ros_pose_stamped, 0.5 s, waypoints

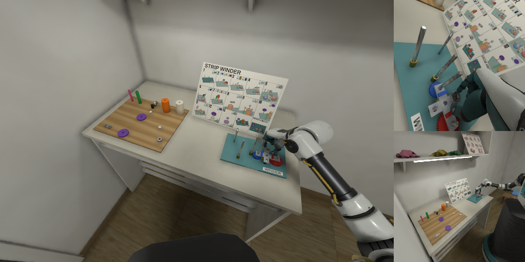R 463 -393 54, -1 -1 -100, 98 19 -1, 17, tips 15 25 124, 15 68 126, 7 44 66, -10 41 59, -22 41 53. Base. Head -8 43. Camera 99 -18 598, 68 -10 -72, -14 -99 0
pose: {position: {x: 0.4628, y: -0.3928, z: 0.0535}, orientation: {x: -0.636, y: -0.771, z: 0.009, w: 0.001}}
gripper: {position: 0.0166}
thumb: {thumb_x: 0.0148, thumb_y: 0.0245, thumb_z: 0.1241}
index: {index_x: 0.0150, index_y: 0.0682, index_z: 0.1256}
middle: {middle_x: 0.0069, middle_y: 0.0439, middle_z: 0.0660}
ring: {ring_x: -0.0099, ring_y: 0.0411, ring_z: 0.0585}
little: {little_x: -0.0223, little_y: 0.0415, little_z: 0.0530}
base: {forward: 0.0000, left: 0.0000, turn_left: 0.000}
head: {pan: -0.141, tilt: 0.752}

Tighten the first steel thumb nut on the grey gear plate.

pose: {position: {x: 0.4637, y: -0.3927, z: 0.0505}, orientation: {x: -0.241, y: -0.971, z: 0.001, w: 0.000}}
thumb: {thumb_x: 0.0148, thumb_y: 0.0251, thumb_z: 0.1240}
index: {index_x: 0.0150, index_y: 0.0687, index_z: 0.1256}
middle: {middle_x: 0.0061, middle_y: 0.0431, middle_z: 0.0733}
ring: {ring_x: -0.0099, ring_y: 0.0399, ring_z: 0.0645}
little: {little_x: -0.0211, little_y: 0.0391, little_z: 0.0587}
base: {forward: -0.0001, left: 0.0000, turn_left: 0.000}
